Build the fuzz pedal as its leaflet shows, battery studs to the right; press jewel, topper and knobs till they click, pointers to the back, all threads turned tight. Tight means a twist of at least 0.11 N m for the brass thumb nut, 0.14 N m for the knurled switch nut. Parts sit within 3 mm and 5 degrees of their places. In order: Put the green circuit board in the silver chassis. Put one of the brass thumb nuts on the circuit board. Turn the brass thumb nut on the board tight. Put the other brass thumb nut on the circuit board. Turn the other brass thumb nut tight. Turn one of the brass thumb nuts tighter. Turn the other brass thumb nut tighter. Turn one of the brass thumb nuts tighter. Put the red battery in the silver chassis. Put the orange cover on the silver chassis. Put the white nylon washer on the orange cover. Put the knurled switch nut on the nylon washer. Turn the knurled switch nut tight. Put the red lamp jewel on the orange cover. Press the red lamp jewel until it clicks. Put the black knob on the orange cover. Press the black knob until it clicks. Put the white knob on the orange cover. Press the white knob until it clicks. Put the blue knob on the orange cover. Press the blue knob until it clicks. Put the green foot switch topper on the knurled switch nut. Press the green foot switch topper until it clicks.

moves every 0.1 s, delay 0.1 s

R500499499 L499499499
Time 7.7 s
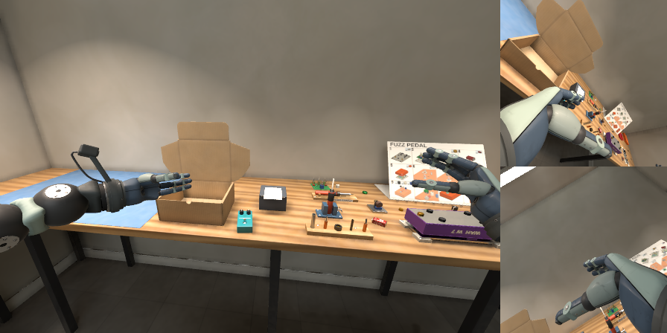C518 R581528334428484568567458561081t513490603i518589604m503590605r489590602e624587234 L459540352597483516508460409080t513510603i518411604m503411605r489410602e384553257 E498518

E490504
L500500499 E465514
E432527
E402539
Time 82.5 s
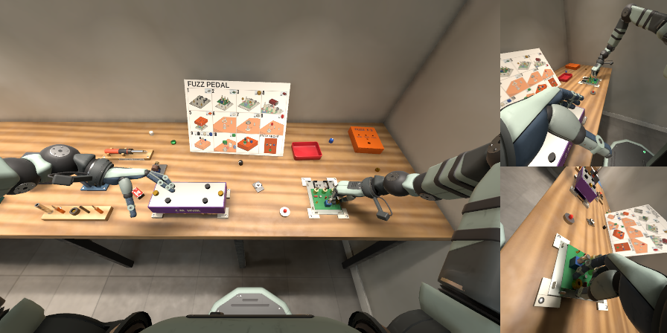C551 R577653330500600501414499551000t503532604i523547605m506538559r492535552e592545289 L438604307549567444425500433080t513510603i518411604m503411605r489410602e392529264 E500552

Rt507504500
Rt507504499i497496499
Rt507504498i497496498
Rt508505498i496496498
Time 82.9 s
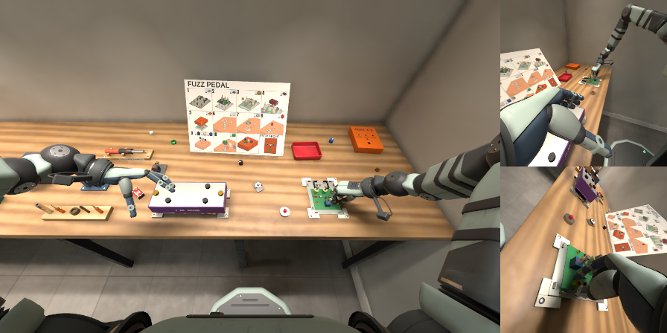C551 R577653330500600501414499551001t506530605i520549606m506538559r492535552e592545289 L438604307549567444425500433080t513510603i518411604m503411605r489410602e392529264 E500552

Rt508506498i496495498
Rt507506498i496495498
Rt506507498i497494498
hold
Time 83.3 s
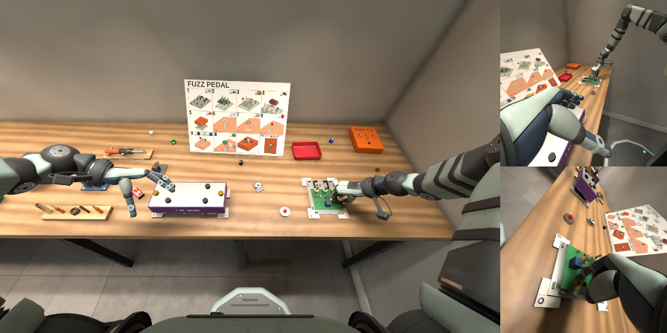C551 R577653330500600501414499551004t512528605i514552606m506538559r492535552e592545289 L438604307550567444425500433080t513510603i518411604m503411605r489410602e392529264 E500552

Rt502499500i498501500
Rt502496500i499504500
Rt501496499
Rt497497499i504502499
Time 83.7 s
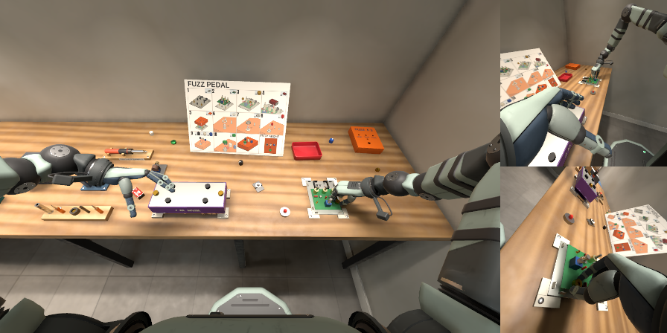C551 R577653330500600501414499551008t514526605i513554606m506538559r492535552e592545289 L438604307550567444425500433080t513510603i518411604m503411605r489410602e392529264 E500552

Rt491500500i509500500
Rt488504500i511497500
Rt491506500i508495500
Rt497507500i503494500
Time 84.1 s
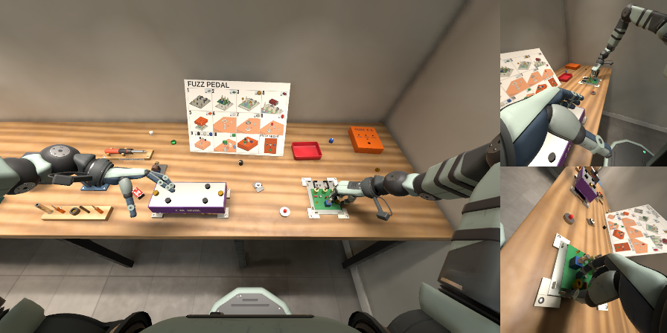C551 R577653330500600501414499551006t504526605i522553605m506538559r492535552e592545288 L438604307549567444425500433080t513510603i518411604m503411605r489410602e392529264 E500552

Rt503508499i499494499
Rt506508499i496492498
Rt506505500i496495499
Rt506504500
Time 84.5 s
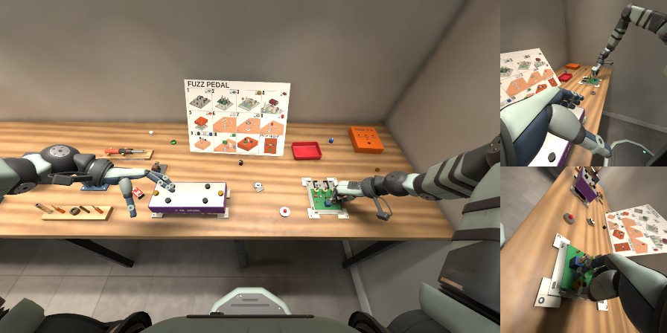C551 R577653330500600501414499551000t504532604i522547605m506538559r492535552e592545289 L438604307549567444425500433080t513510603i518411604m503411605r489410602e392529264 E500552

Rt506504499i497496498
Rt507504499i497496498
Ri496496498
Rt507505498i495496498
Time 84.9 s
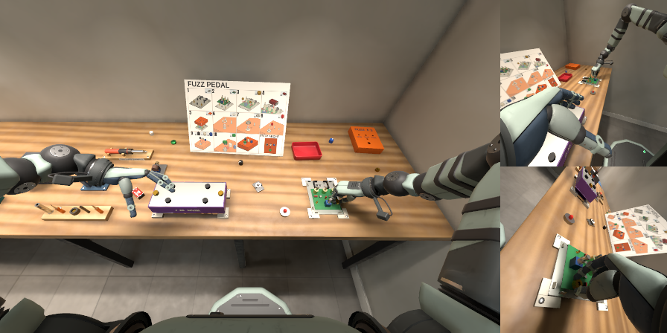C551 R577653330500600501414499551001t506530605i520549605m506538559r492535552e592545289 L438604307549567444425500433080t513510603i518411604m503411605r489410602e392529264 E500552

Rt507506498i495495498
Rt507507498i496494498
Rt506507498
Rt503500500i499500500
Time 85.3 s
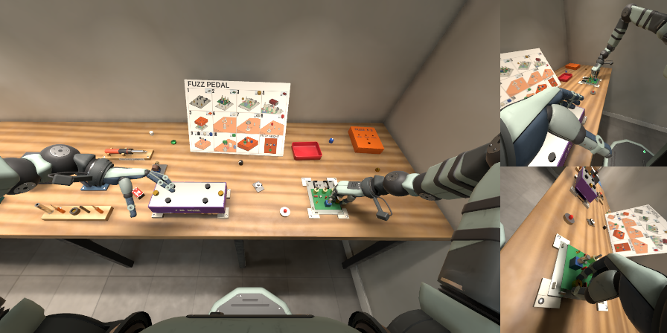C551 R577653330500600501414499551004t512528605i513552606m506538559r492535552e592545289 L438604307550567444425500433080t513510603i518411604m503411605r489410602e392529264 E500552

Rt502497499i499503499
Rt501496499i499504499
Rt498497500i502503500
Rt493499500i507501500
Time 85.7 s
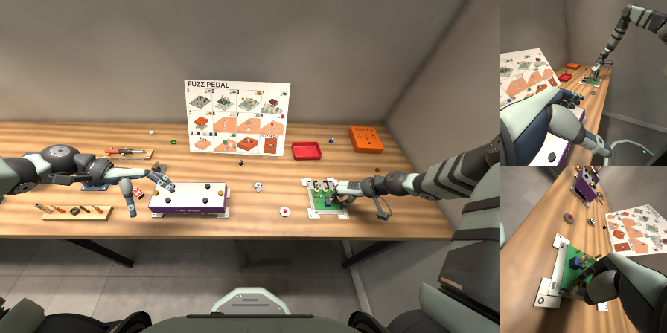C551 R577653330500600501414499551009t514525604i513555605m506538559r492535552e592545289 L438604307550567444425500433080t513510603i518411604m503411605r489410602e392529264 E500552

Rt489503500i510497500
Rt489505500i510495500
Rt494506500i505494500
Rt501507499i500494499
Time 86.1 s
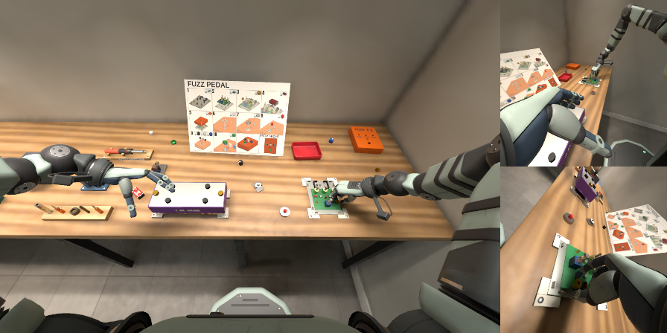C551 R577653330500600501414499551005t502527605i523551605m506538559r492535552e592545288 L438604307549567444425500433080t513510603i518411604m503411605r489410602e392529264 E500552

Rt506508499i496493499
Rt507508499i496493499
Rt506504500i497496499
Rt506504499i497496498
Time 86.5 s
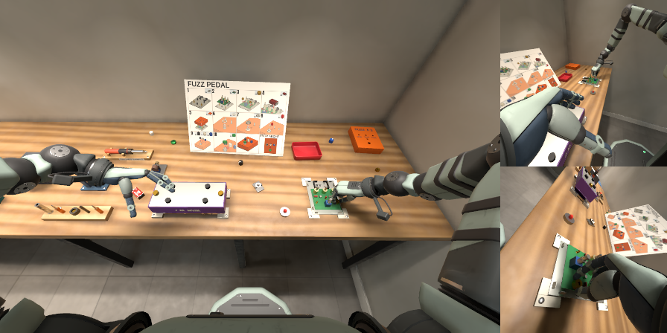C551 R577653330500600501414499551000t504532605i522548606m506538559r492535552e592545289 L438604307549567444425500433080t513510603i518411604m503411605r489410602e392529264 E500552

Rt507504499i497496498
Ri496496498
Rt508505498i496496498
Rt508506498i496495498
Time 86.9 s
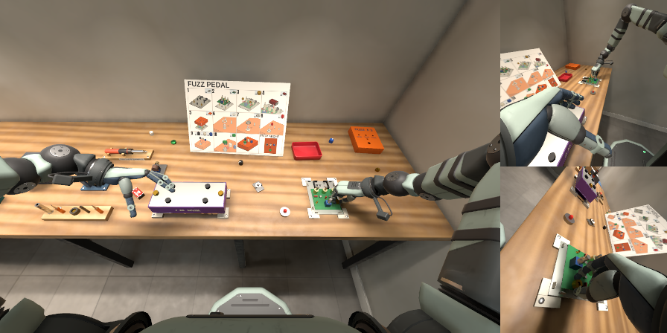C551 R577653330500600501414499551002t507530605i519550605m506538559r492535552e592545289 L438604307549567444425500433080t513510603i518411604m503411605r489410602e392529264 E500552

Rt508506498i496494498
hold
hold
Rt502498500i499502500
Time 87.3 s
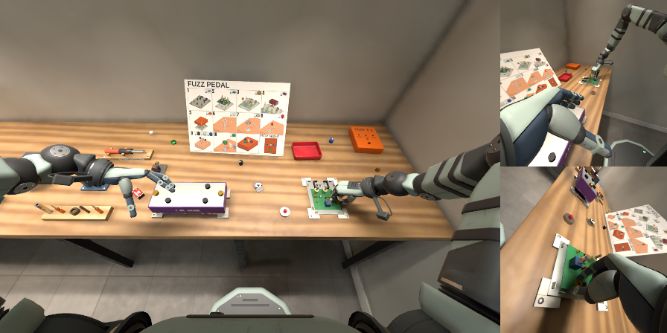C551 R577653330500600501414499551004t513528605i513552606m506538559r492535552e592545289 L438604307550567444425500433080t513510603i518411604m503411605r489410602e392529264 E500552

Rt501496500i499505500
Rt500496500i500504500
Rt495498500i504502500
Rt490501500i509498500
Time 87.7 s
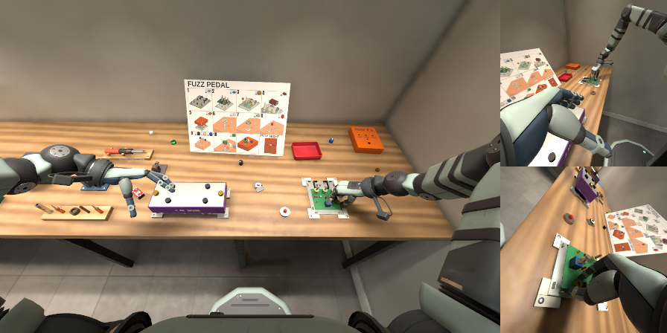C551 R577653330500600501414499551010t513525605i513556606m506538559r492535552e592545289 L438604307549567444425500433080t513510603i518411604m503411605r489410602e392529264 E500552

Rt489505500i511495500
Rt492506499i507494499
Rt498507499i502495499
Rt504508499i498494499
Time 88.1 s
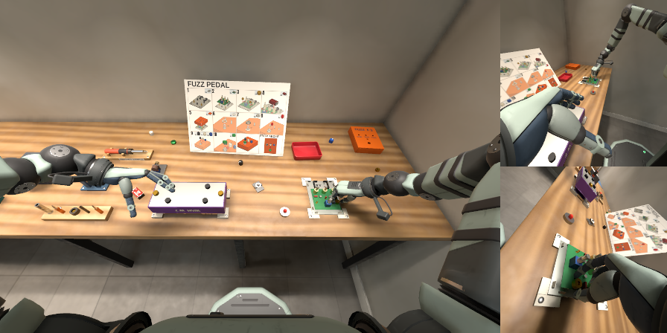C551 R577653330500600501414499551003t502529605i524550605m506538559r492535552e592545288 L438604307549567444425500433080t513510603i518411604m503411605r489410602e392529264 E500552

Rt506508499i496493499
Rt507505500
Ri497496499
Rt507504499i497496498
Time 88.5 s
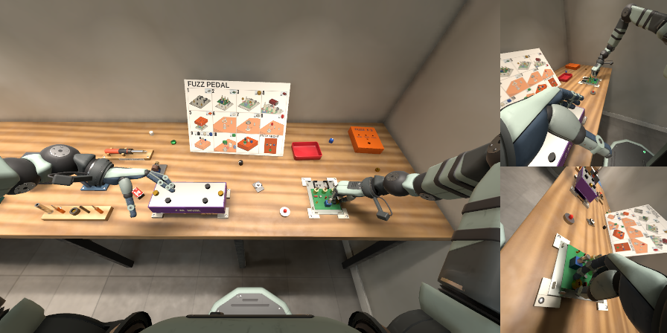C551 R577653330500600501414499551000t504532605i522548606m506538559r492535552e592545289 L438604307549567444425500433080t513510603i518411604m503411605r489410602e392529264 E500552

Rt507504498i496496498
Rt508505498i496496498
Rt508505498i496495498
Rt508506498i496495498
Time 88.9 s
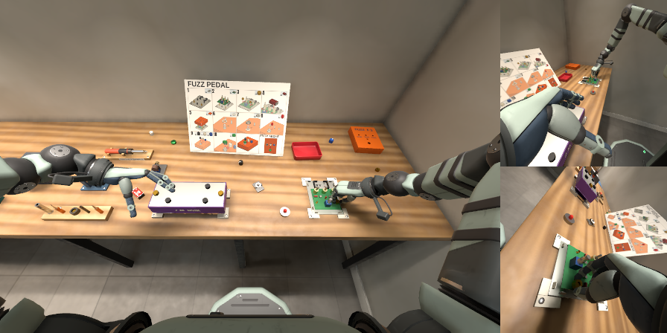C551 R577653330500600501414499551002t508529605i518551606m506538559r492535552e592545289 L438604307549567444425500433080t513510603i518411604m503411605r489410602e392529264 E500552

Ri497494498
Rt506507498
Rt502500500i498501500
Rt502496500i499504500
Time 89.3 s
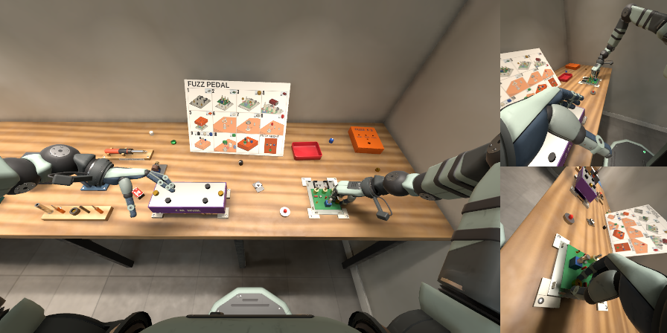C551 R577653330500600501414499551004t513528605i514552606m506538559r492535552e592545289 L438604307550567444425500433080t513510603i518411604m503411605r489410602e392529264 E500552

hold
Rt497497500i502503500
Rt492500500i507500500
Rt488503500i510497500
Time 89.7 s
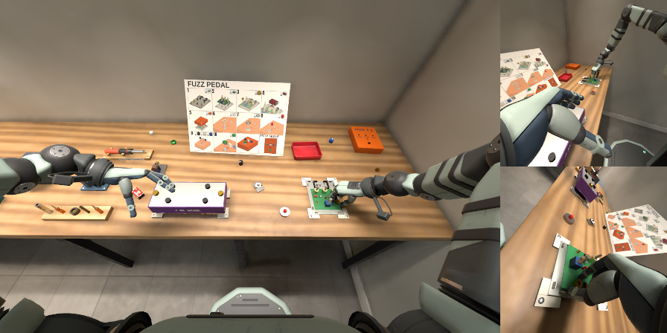C551 R577653330500600501414499551010t511524605i516556606m506538559r492535552e592545289 L438604307549567444425500433080t513510603i518411604m503411605r489410602e392529264 E500552

Rt490505500i510495500
Rt496506499i505494499
Rt502508499i499494499
Rt506509499i496492498
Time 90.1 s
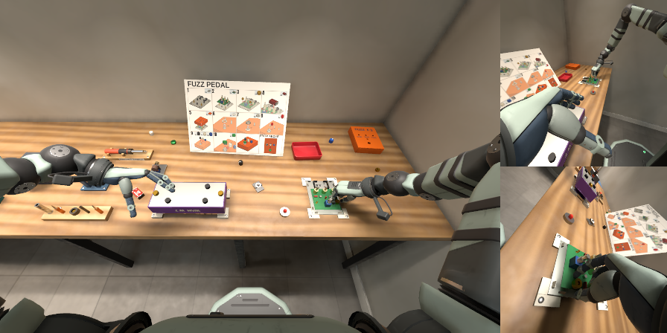C551 R577653330500600501414499551002t502530604i525550605m506538559r492535552e592545288 L438604307549567444425500433080t513510603i518411604m503411605r489410602e392529264 E500552

Rt507505500i496494499
Ri497496499
Rt506504499i497496498
Rt506504499i496496498
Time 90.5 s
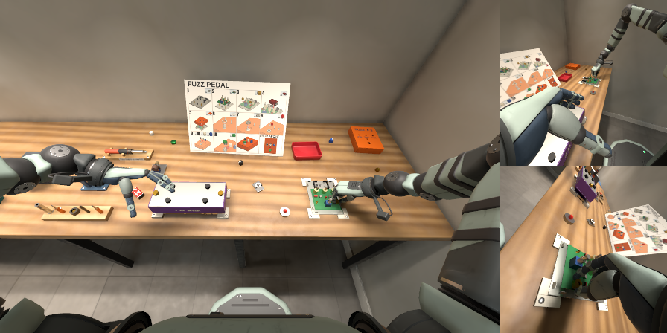C551 R577653330500600501414499551000t505531605i521548605m506538559r492535552e592545289 L438604307549567444425500433080t513510603i518411604m503411605r489410602e392529264 E500552

Rt507505498i496496498
Rt508505498i496496498
Rt508506498i496495498
Rt507507498i496494498
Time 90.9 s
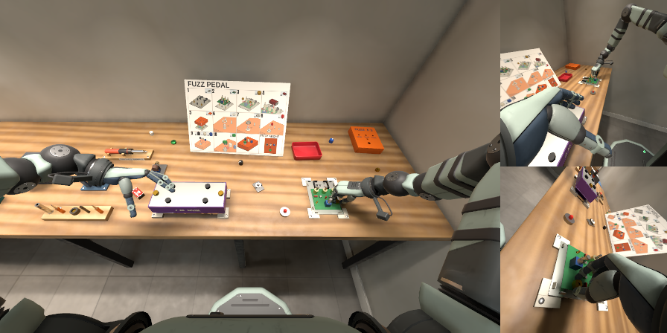C551 R577653330500600501414499551003t510529605i517551606m506538559r492535552e592545289 L438604307549567444425500433080t513510603i518411604m503411605r489410602e392529264 E500552

Rt506507498
Rt503500500i498500500
Rt502498500i499502500
Rt501496500i499504500
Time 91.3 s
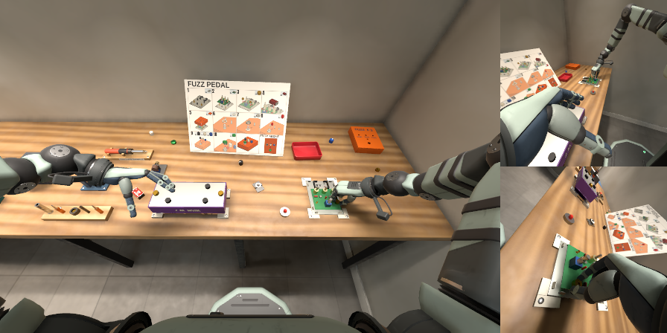C551 R577653330500600501414499551005t513528605i513553606m506538559r492535552e592545289 L438604307550567444425500433080t513510603i518411604m503411605r489410602e392529264 E500552

R500500499t499497499i501503499
Rt494498499i506501499
Rt490502500i510498500
Rt489505500i511496500
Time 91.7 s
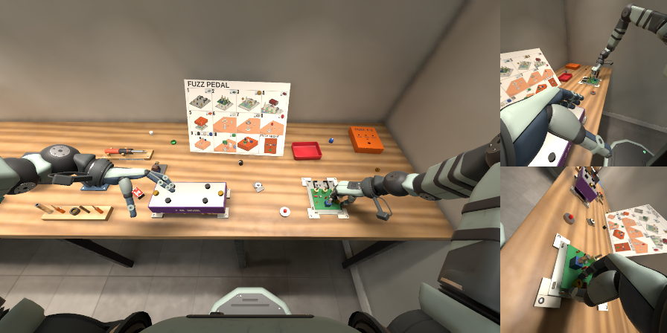C551 R577653330500600501414499551009t510525604i517555605m506538559r492535552e592545289 L438604307549567444425500433080t513510603i518411604m503411605r489410602e392529264 E500552

Rt493506500i506495500
Rt499507500i501494500
Rt505508499i497493499
Rt506508499i495492498
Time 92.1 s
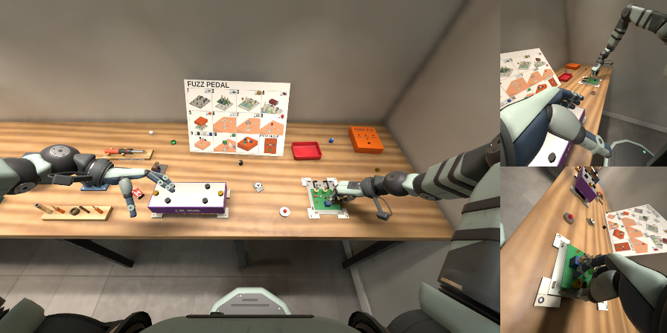C551 R576653330500600501414499551000t502531605i524549605m506538559r492535552e592545289 L438604307549567444425500433080t513510603i518411604m503411605r489410602e392529264 E500552

Rt506504500i496495499
Rt506504500i497496499
Rt507504499i497496498
Rt508505498i497496498
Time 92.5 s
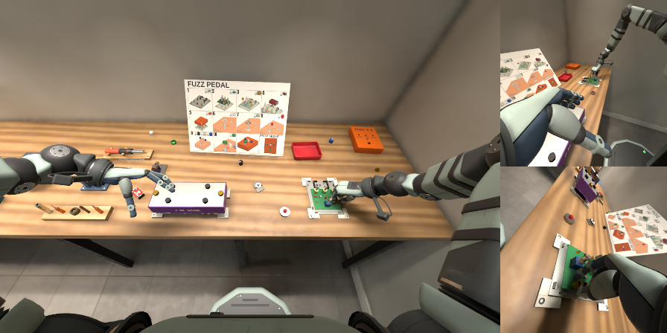C551 R576653330500600501414499551000t505531605i521548606m506538559r492535552e592545289 L438604307549567444425500433080t513510603i518411604m503411605r489410602e392529264 E500552

Rt508505498i496496498
Rt508506498i496495498
Rt507506498i496494498
Rt506507498
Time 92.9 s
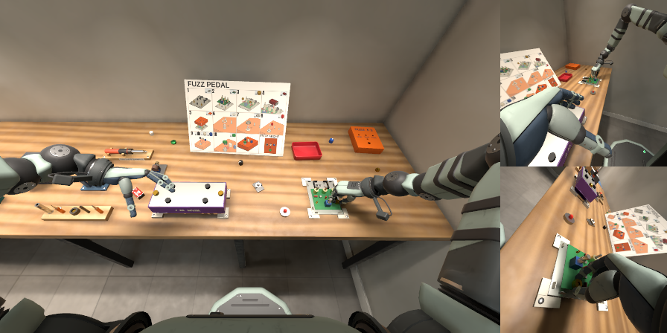C551 R576653330500600501414499551003t510529605i516551606m506538559r492535552e592545289 L438604307549567444425500433080t513510603i518411604m503411605r489410602e392529264 E500552

Rt505507498
Rt502499500i498501500
Rt502496499i498504499
Rt501496499i499504499
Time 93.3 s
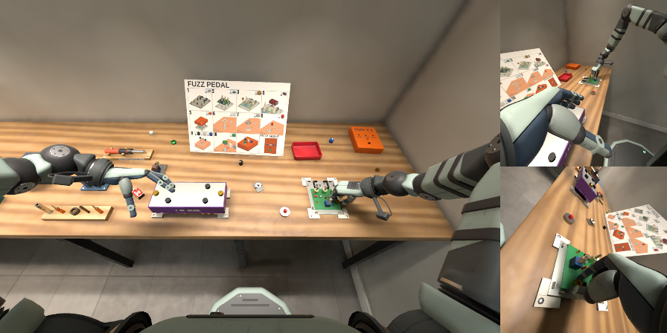C551 R576653330500600501414499551006t513527605i513553606m506538559r492535552e592545289 L438604307550567444425500433080t513510603i518411604m503411605r489410602e392529264 E500552

Rt497497500i504503500
Rt491500500i508500500
Rt488504500i511496500
Rt491506500i508494500
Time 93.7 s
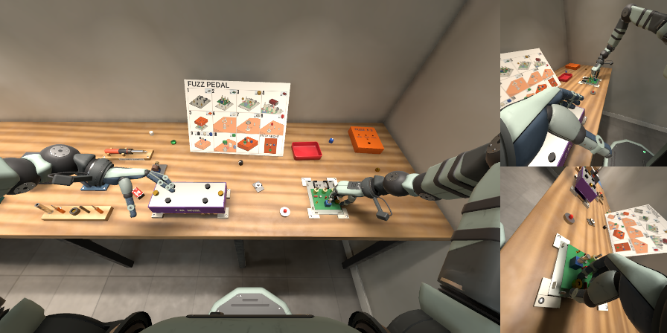C551 R577653330500600501414499551010t508524605i519555605m506538559r492535552e592545289 L438604307549567444425500433080t513510603i518411604m503411605r489410602e392529264 E500552

Rt497507500i503494500
Rt503508499i499494499
Rt506508499i496492498
Rt506505500i496495499
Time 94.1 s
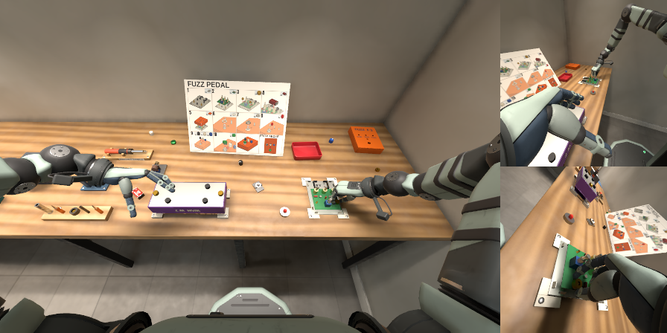C551 R577653330500600501414499551000t503532604i523548605m506538559r492535552e592545289 L438604307549567444425500433080t513510603i518411604m503411605r489410602e392529264 E500552

Rt506504500
Rt506504499i497496498
Rt507504498i497496498
Rt507505498i496496498
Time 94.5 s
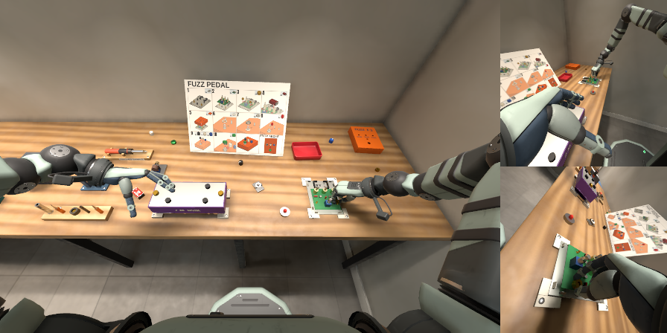C551 R576653330500600501414499551000t505531605i521549605m506538559r492535552e592545289 L438604307549567444425500433080t513510603i518411604m503411605r489410602e392529264 E500552

Rt508505498i496496498
Rt508506498i496495498
Ri496494498
Rt506507498
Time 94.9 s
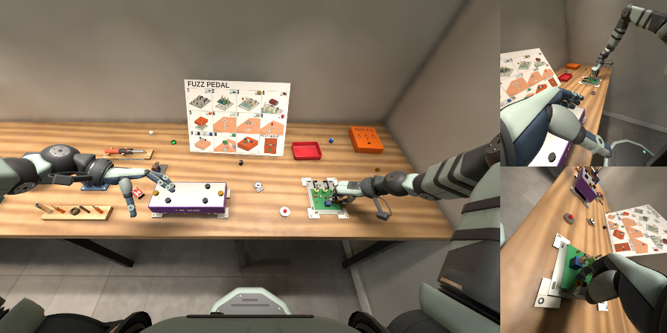C551 R576653330500600501414499551004t511528605i516552605m506538559r492535552e592545289 L438604307549567444425500433080t513510603i518411604m503411605r489410602e392529264 E500552

Rt502500500i498500500
Rt501497500i499503500
Rt501496500i499504500
Rt498497500i502503500
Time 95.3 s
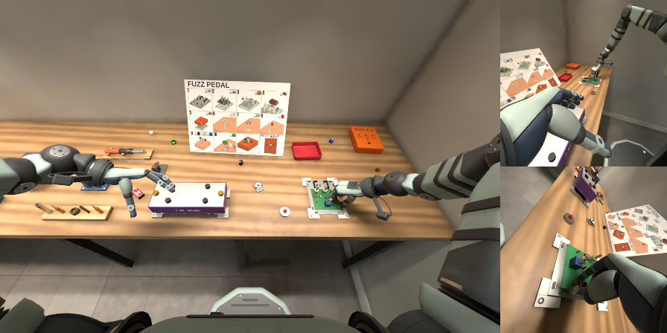C551 R576653330500600501414499551007t514526605i513554606m506538559r492535552e592545289 L438604307550567444425500433080t513510603i518411604m503411605r489410602e392529264 E500552

Rt493499500i507501500
Rt489503500i510497500
Rt489505500i510495500
Rt494506499i505494499
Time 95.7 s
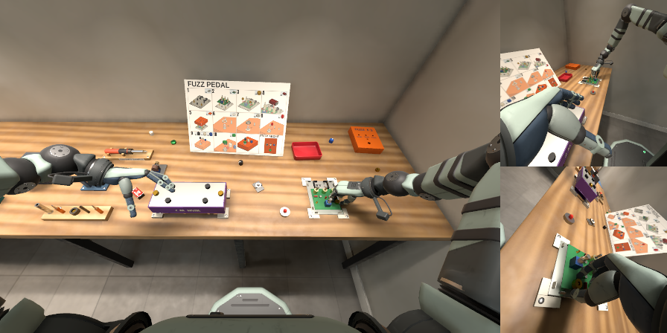C551 R577653330500600501414499551007t505526605i521554606m506538559r492535552e592545289 L438604307549567444425500433080t513510603i518411604m503411605r489410602e392529264 E500552

Rt501507499i500494499
Rt506508499i497493498
Rt507508499i496493498
Rt506504500i497496499
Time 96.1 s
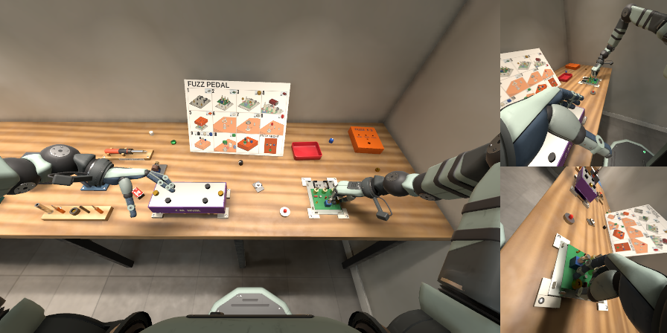C551 R577653330500600501414499551000t504532604i523547605m506538559r492535552e592545289 L438604307549567444425500433080t513510603i518411604m503411605r489410602e392529264 E500552

Rt507504499i497496499
Ri497496499
Rt507504498i496496498
Rt507505498i495496498
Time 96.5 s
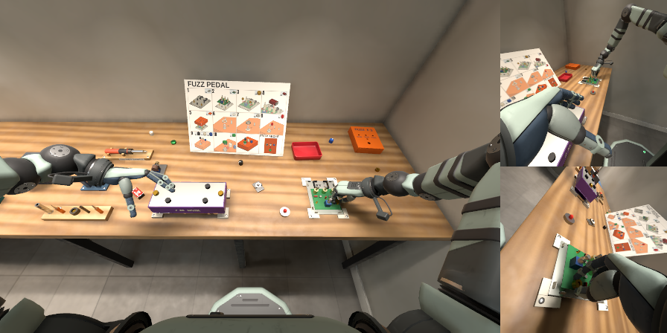C551 R576653330500600501414499551000t506531605i520549606m506538559r492535552e592545289 L438604307549567444425500433080t513510603i518411604m503411605r489410602e392529264 E500552

Rt508505498i495495498
Rt508506498i496494498
hold
Rt505508498
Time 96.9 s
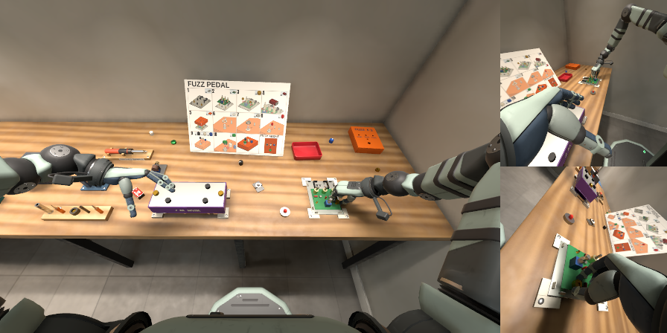C551 R576653330500600501414499551004t512528604i514552606m506538559r492535552e592545289 L438604307550567444425500433080t513510603i518411604m503411605r489410602e392529264 E500552

Rt502499500i499502500
Rt502496500i499505500
Rt500496500i500504500
Rt495498500i504502500
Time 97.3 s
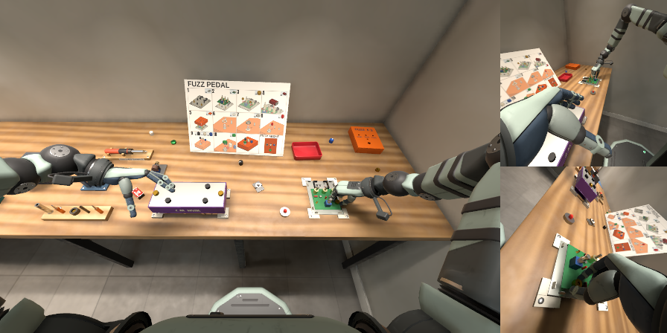C551 R577653330500600501414499551008t514526605i513555606m506538559r492535552e592545289 L438604307550567444425500433080t513510603i518411604m503411605r489410602e392529264 E500552

Rt490501500i509499500
Rt488504500i511496500
Rt492506500i508494500
Rt498507499i502494499
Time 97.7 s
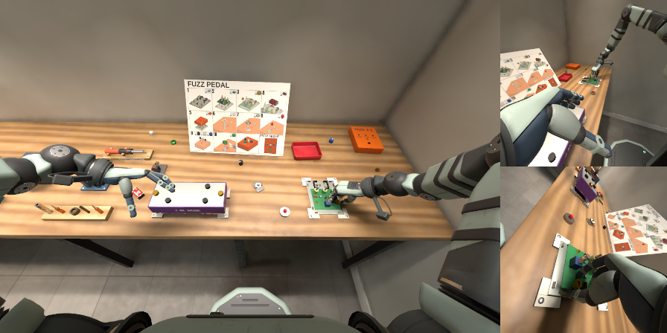C551 R577653330500600501414499551006t503527605i522553606m506538559r492535552e592545288 L438604307549567444425500433080t513510603i518411604m503411605r489410602e392529264 E500552

Rt504508499i497493498
Rt506508499i495492498
Rt507505500i497495499
Ri497496499
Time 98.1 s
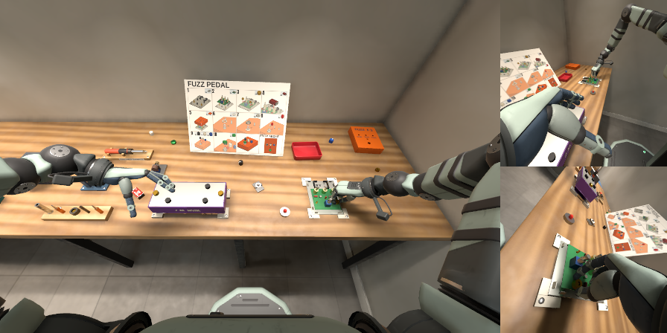C551 R576653330500600501414499551000t504532605i522548605m506538559r492535552e592545289 L438604307549567444425500433080t513510603i518411604m503411605r489410602e392529264 E500552

Rt507504499
Rt507504498i496496498
Rt508505498i496496498
Rt508505498i496496498
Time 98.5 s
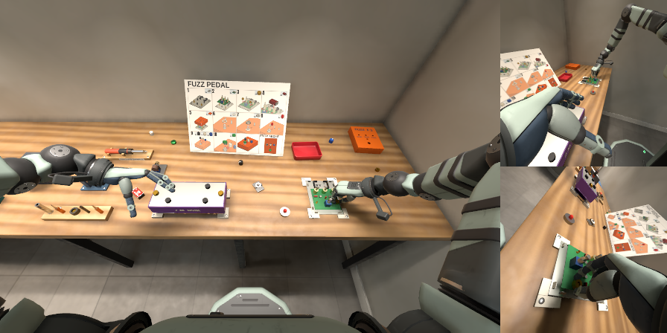C551 R576653330500600501414499551001t506530605i519550606m506538559r492535552e592545289 L438604307549567444425500433080t513510603i518411604m503411605r489410602e392529264 E500552

Rt507506498i496495498
Rt507507498i497494498
hold
Rt503499500i499501500
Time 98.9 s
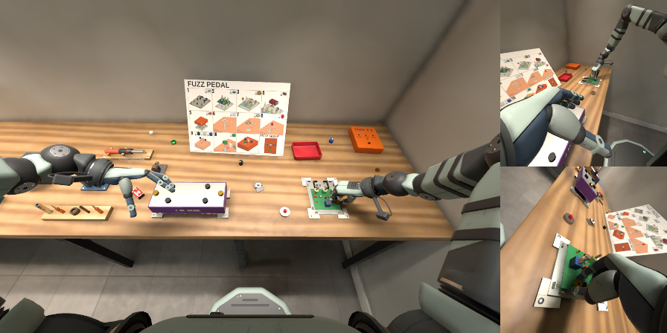C551 R576653330500600501414499551004t512528605i514552606m506538559r492535552e592545289 L438604307550567444425500433080t513510603i518411604m503411605r489410602e392529264 E500552

Rt502496500i499504500
hold
Rt497497500i502503500
Rt491500500i507500500
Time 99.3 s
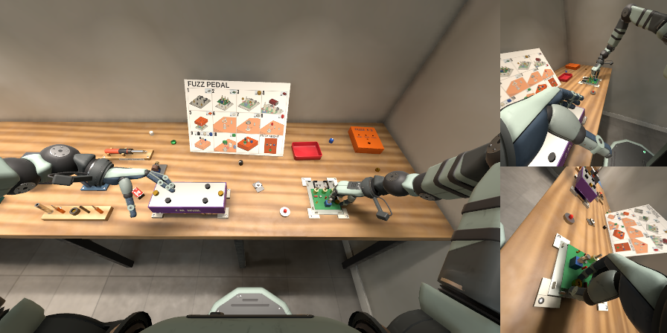C551 R577653330500600501414499551009t515525605i513555606m506538559r492535552e592545289 L438604307550567444425500433080t513510603i518411604m503411605r489410602e392529264 E500552

Rt488503500i511497500
Rt490505500i510495500
Rt496507499i504494499
Rt502508499i499494499
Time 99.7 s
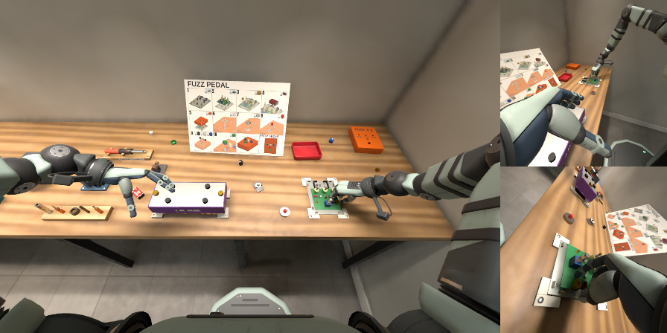C551 R577653330500600501414499551003t502529605i524551605m506538559r492535552e592545288 L438604307549567444425500433080t513510603i518411604m503411605r489410602e392529264 E500552

Rt506508499i496493498
Rt507505500i496494499
Ri497496499
Rt506504499i497496499
